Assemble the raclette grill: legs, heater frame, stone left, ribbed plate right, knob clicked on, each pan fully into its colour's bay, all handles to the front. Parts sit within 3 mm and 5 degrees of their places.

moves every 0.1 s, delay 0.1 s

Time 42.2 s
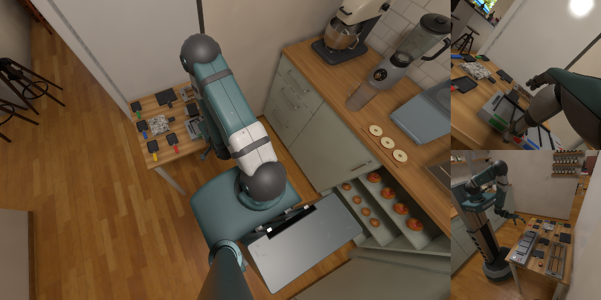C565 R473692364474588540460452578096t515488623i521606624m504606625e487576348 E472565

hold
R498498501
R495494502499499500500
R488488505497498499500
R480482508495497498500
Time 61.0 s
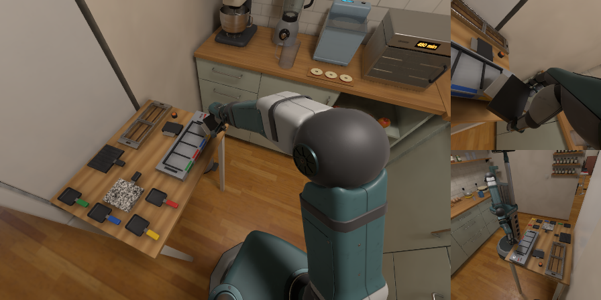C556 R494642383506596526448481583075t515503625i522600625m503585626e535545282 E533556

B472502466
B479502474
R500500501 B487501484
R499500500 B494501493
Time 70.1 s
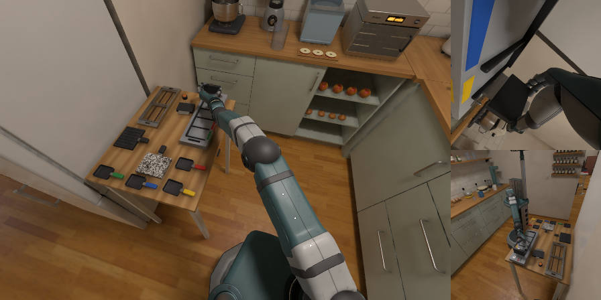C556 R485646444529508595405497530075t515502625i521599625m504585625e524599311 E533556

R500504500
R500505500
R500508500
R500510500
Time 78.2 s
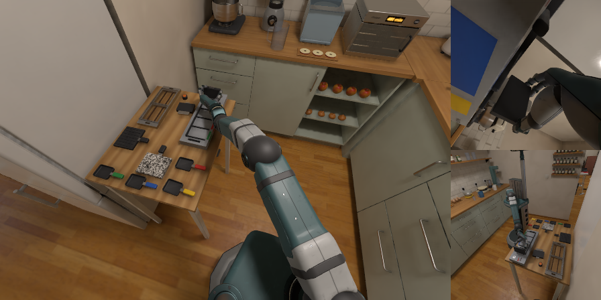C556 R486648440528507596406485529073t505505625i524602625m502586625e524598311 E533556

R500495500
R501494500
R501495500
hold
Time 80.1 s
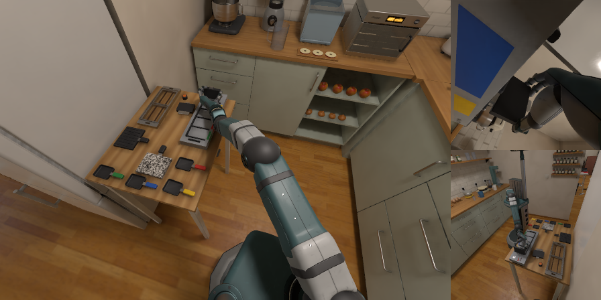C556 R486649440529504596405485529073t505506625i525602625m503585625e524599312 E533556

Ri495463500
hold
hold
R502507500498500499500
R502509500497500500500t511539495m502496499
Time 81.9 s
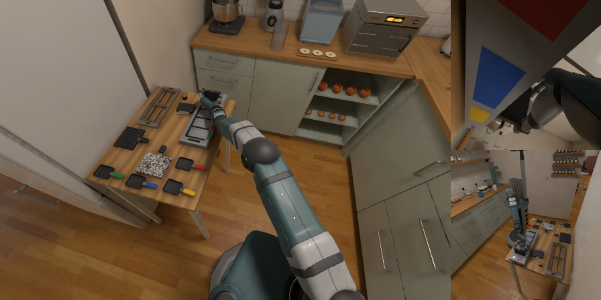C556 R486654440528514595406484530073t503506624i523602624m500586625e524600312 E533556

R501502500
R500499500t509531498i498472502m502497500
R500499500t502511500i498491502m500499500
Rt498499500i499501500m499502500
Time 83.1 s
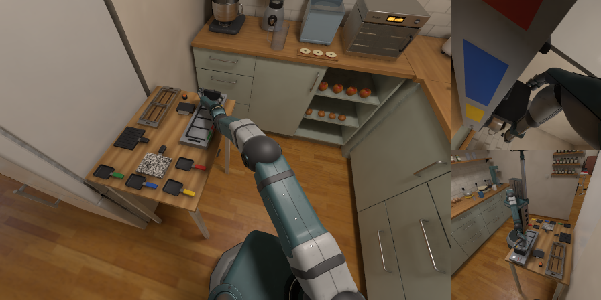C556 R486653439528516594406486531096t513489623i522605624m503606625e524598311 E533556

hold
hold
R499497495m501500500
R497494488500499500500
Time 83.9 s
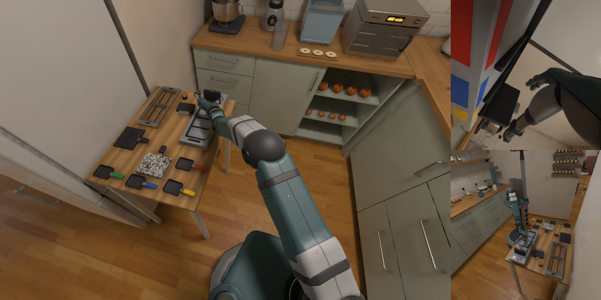C556 R483648430526517595405486528096t515489623i522606624m504606625e524587308 E533556

R505493472489500509500
R508494469485502511500
R510494466483503513500
R510494464482504515500
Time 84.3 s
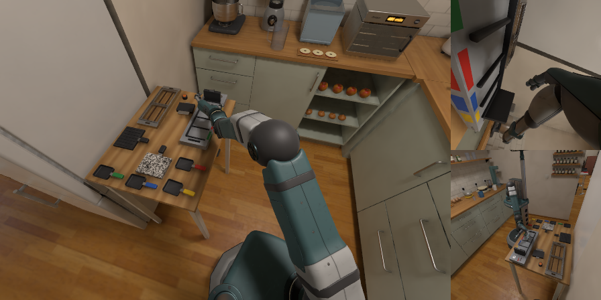C556 R485646417523537590408477533096t515487623i522606624m504606625e525573302 E533556

R511494463481505515500
R511495463481506515500
R512495464481507515500
R511495465482508514500
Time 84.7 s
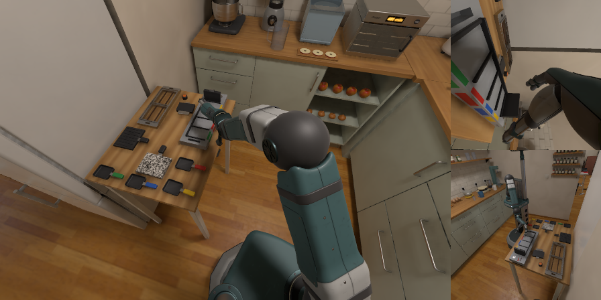C556 R489645400518564575418468547096t515487623i522606624m504606625e529558292 E533556

R510496469484507512500
R509497475487506509500
R506498484491505506500
R504499490494503504500
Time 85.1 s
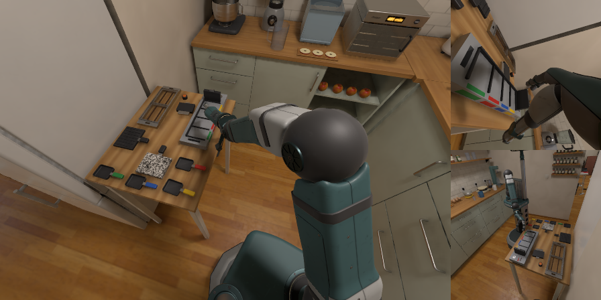C556 R493644387512580559428466561096t515487623i522606624m504606625e533548283 E533556

hold
hold
hold
R500500500
B505500499
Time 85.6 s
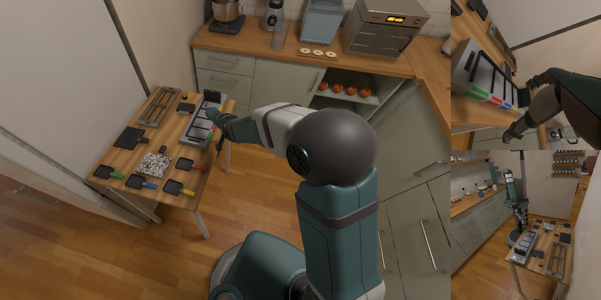C556 R493644386511582555430467564096t515487623i522606624m504606625e533547281 E533556

B515500497
B526500494
B537500491
B546499489
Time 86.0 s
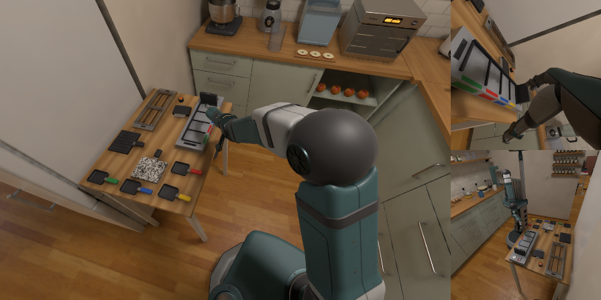C556 R493644386512582556430467564096t515487623i522606624m504606625e532547280 E533556

B553499487
R501500501 B559499487
B564499487
B567499486
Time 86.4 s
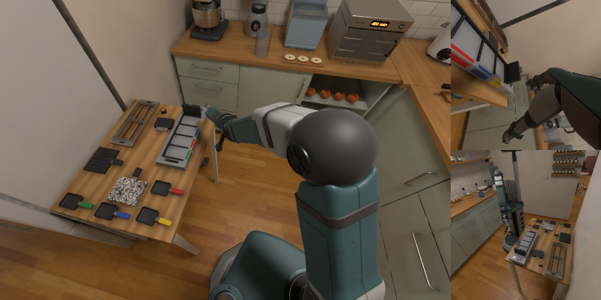C556 R493643386512582556430467563096t515487623i522606624m504606625e531547279 E533556

B568499485
B567499485
B564499485
B560499487
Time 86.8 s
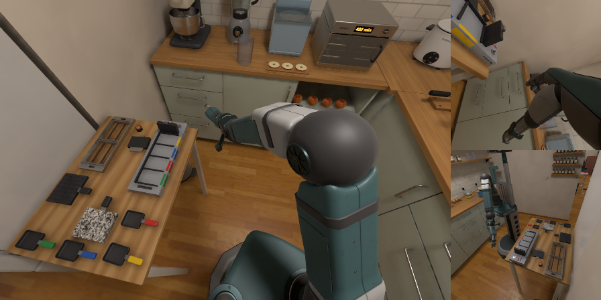C556 R493644385511582555430467564096t515487623i522606624m504606625e531547278 E533556

B555499488
B548499490
B539500492
B529500495
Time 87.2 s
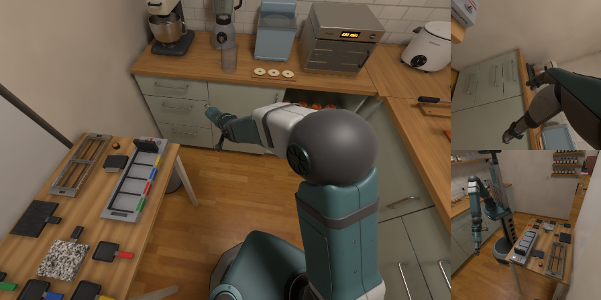C556 R493644385511583555430467564096t515487623i522606624m504606625e532547279 E533556

B518500496
B508500497
B504500502
B507500509
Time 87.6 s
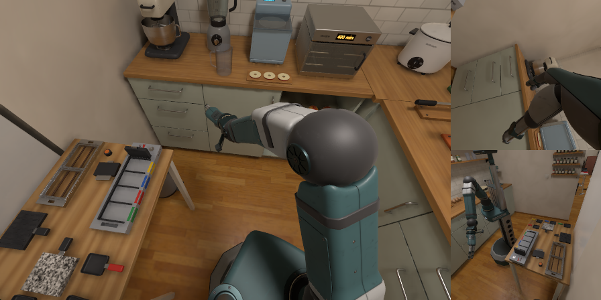C556 R493644385511582555430467564096t515487623i522606624m504606625e533547281 E533556

B514500518
B521500526
R500500500 B526501533
R499500500 B531501541
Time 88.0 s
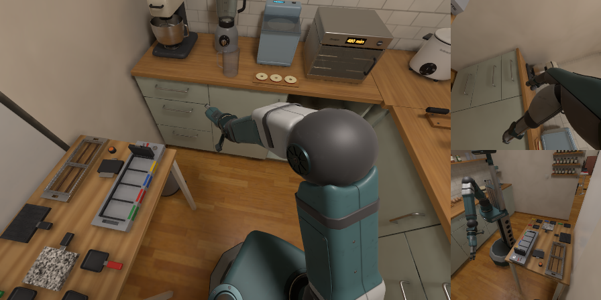C556 R493643386511582555430467564096t515487623i522606624m504606625e533547280 E533556

B537501547
B542502553
B547502560
R499500499 B551503564
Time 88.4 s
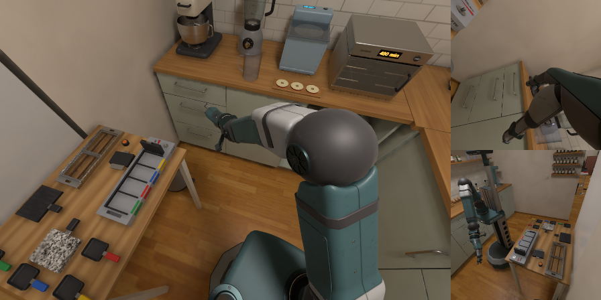C556 R493643386511582555430467563096t515487623i522606624m504606625e533547279 E533556

B555503569
B559504573
B561504577
B563505580
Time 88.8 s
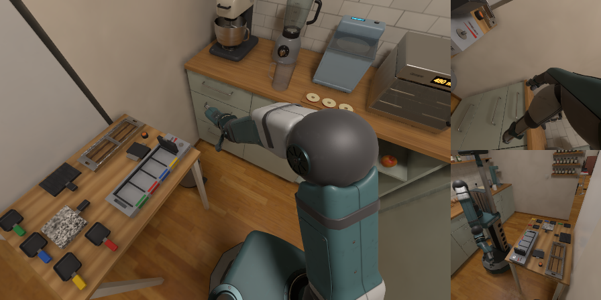C556 R493643385511582555430467563096t515487623i522606624m504606625e533547279 E533556

R499500500 B565505582
B566505582
B567506583
R499500500 B567506584
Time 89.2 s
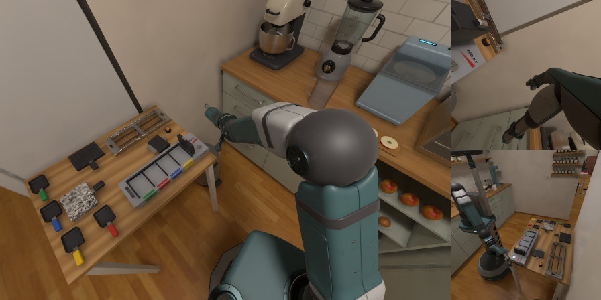C556 R493643385511582555430467563096t515487623i522606624m504606625e533547279 E533556

B567506582
B566505579
B564505577
B561505575
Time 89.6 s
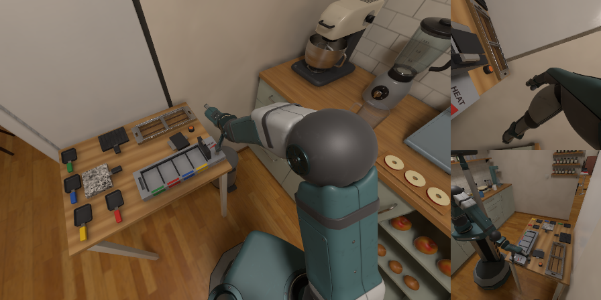C556 R492643385511582555430467563096t515487623i522606624m504606625e533547279 E533556

R499500499 B559505573
B556504568
B552504563
B548503559
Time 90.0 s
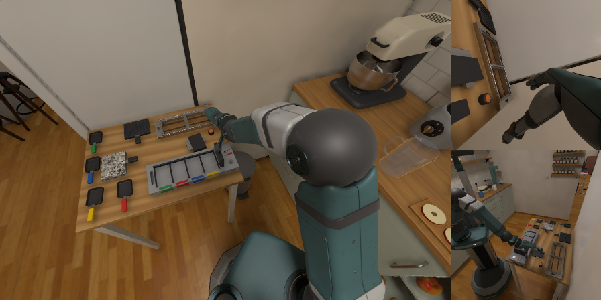C556 R493644385511582555430467563096t515487623i522606624m504606625e533547279 E533556

B543503552
B538503546
R501500500 B533502540
B528502532
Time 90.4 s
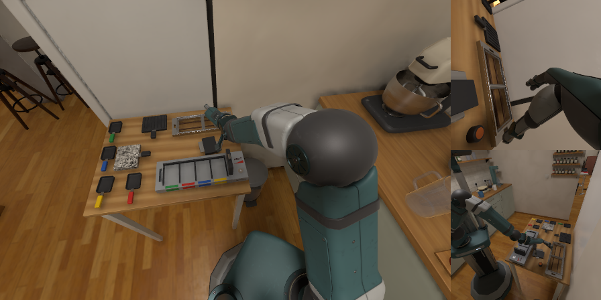C556 R493644385511582555430467563096t515487623i522606624m504606625e533547280 E533556

B522502525
R500499499 B516501518
R501499499 B509501509
B503501504
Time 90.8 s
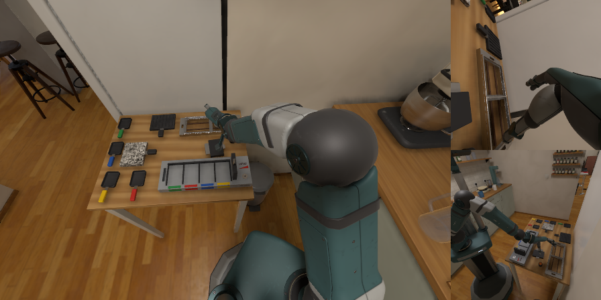C556 R493644385511582555430467564096t515487623i522606624m504606625e533547281 E533556

hold
hold
hold
hold
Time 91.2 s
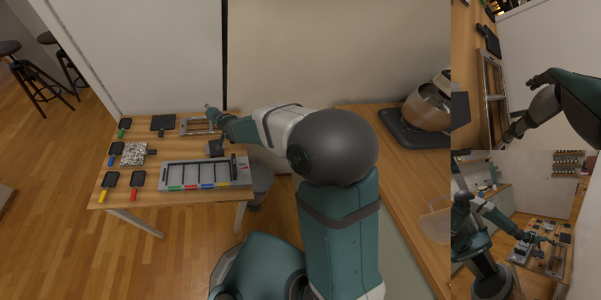C556 R493643385511582555430467564096t515487623i522606624m504606625e534547281 E533556

hold
hold
hold
hold
R500501499498501501500 B500500500
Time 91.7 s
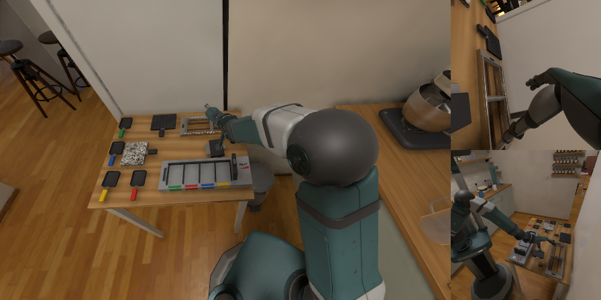C556 R493644385511582555430467564096t515487623i522606624m504606625e533547281 E533556

R500502497496502503500
R501503494494504505500
R502505491490506507500
R502507489486509510500
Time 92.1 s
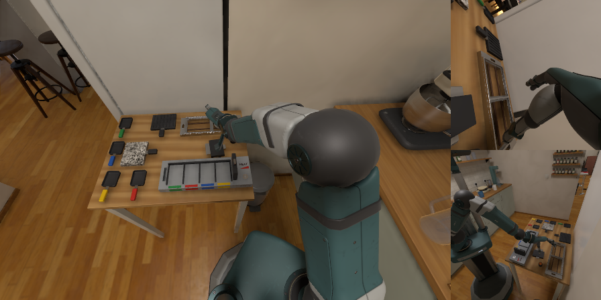C556 R493644384510586551434468567096t515487623i522606624m504606625e534546281 E533556

R502508487484511512500
R502509486483513512500
R502510485482514512500
R503511485482515511500
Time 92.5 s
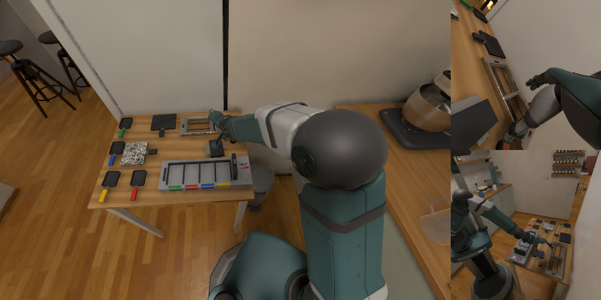C556 R494649378501596529451475583096t515487623i522606624m504606625e534545280 E533556

R503511485483516510500
R503510487485515509500
R502511489487513507500
R502516492491509505500
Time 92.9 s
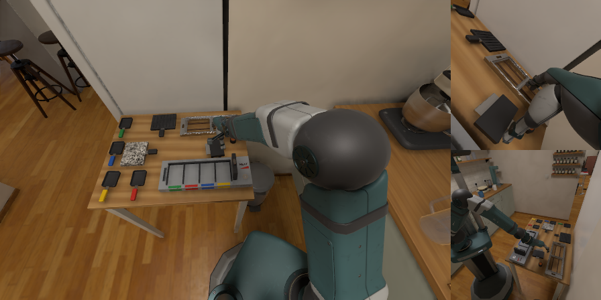C556 R494653371489599506474491596096t515487623i522606624m504606625e535545280 E533556

R501520495494506503500
R501519497
R500514499
R500506500
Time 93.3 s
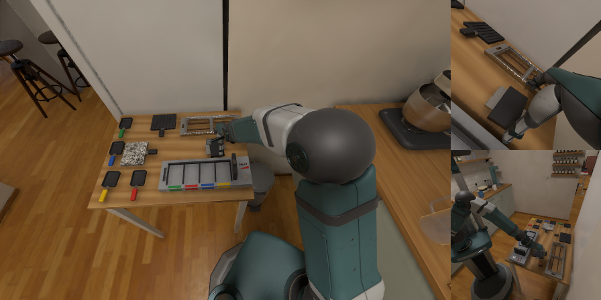C556 R494661368484599497484500599096t515487623i522606624m504606625e533548283 E533556

hold
hold
R501504500
R502509501
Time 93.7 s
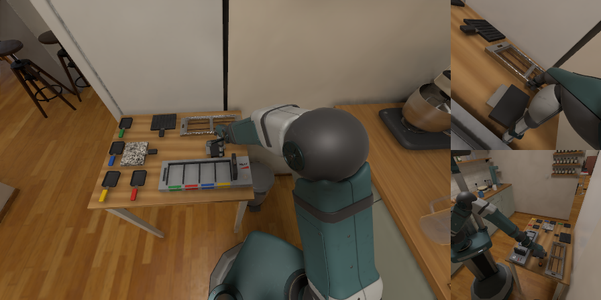C556 R494663368484599498484500599096t515487623i522606624m504606625e533548284 E533556

R502513501
R502518499500500500500t500502501
R502521498t500504501
R503524497t500510503i499495501m500494500
